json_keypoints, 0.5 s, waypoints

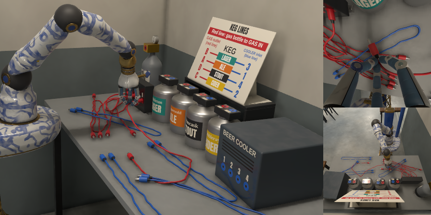R 524 -26 883, 16 18 -97, -49 -84 -24, 2, tips 0 -6 147, 13 7 147, -6 3 146. Base. Camera -203 -1610 1478, 46 82 -33, 88 -47 6
{"arm": {"points": [504.6, -47.5, 999.0, 529.5, -16.2, 885.4, 518.8, -34.8, 880.0], "thumb": [0.0, -5.9, 147.3], "index": [12.9, 6.6, 147.4], "middle": [-6.1, 2.9, 146.0]}, "base": [0.0, 0.0, 0.000]}

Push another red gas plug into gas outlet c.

{"arm": {"points": [517.4, 94.9, 997.9, 562.9, 107.3, 887.1, 548.1, 95.2, 881.4], "thumb": [0.0, 4.2, 141.7], "index": [-1.5, -0.9, 140.1], "middle": [4.6, -2.4, 139.8]}, "base": [0.4, 0.2, 0.000]}
